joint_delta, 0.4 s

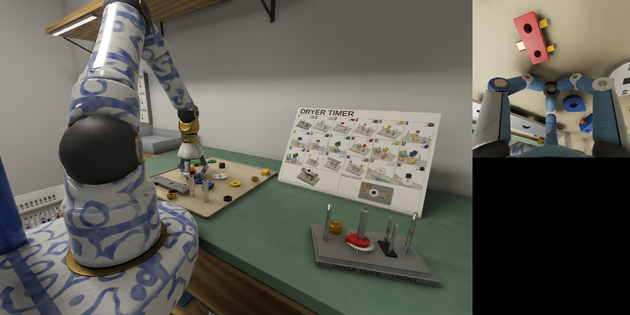R joints -47 36 -22 110 22 38 101, 443 216 2, 0 1 -100, 1 -100 -1, 22, tips 0 -19 132, 16 9 131, -17 9 131. Torso joints 522. Base. Camera -95 -360 320, 79 54 -29, 57 -82 0

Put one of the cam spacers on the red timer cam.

R500474490511490515497496t500501500i498499500m502499500 B500500500
